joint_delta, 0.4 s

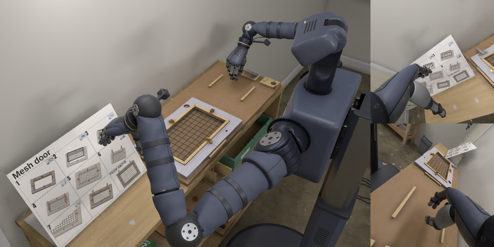R joints 79 75 -90 79 127 -75 -89, 476 -429 949, 0 1 -100, 10 100 1, 25, tips 15 27 125, 24 67 125, 6 67 125, -10 40 66, -22 39 60. L joints 56 70 -21 116 73 -98 31, 481 373 1169, 0 0 -100, -100 0 0, 96, tips 15 12 123, 21 -106 124, 4 -106 125, -13 -107 122, -28 -104 102. Torso joints 721. Base. Camera -81 951 1954, 39 -64 -66, -85 -52 0

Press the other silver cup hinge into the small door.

R488522497363523411371501t500500500m500500499r500500499l500500500 L491504501503499508501500 T504 B500500500
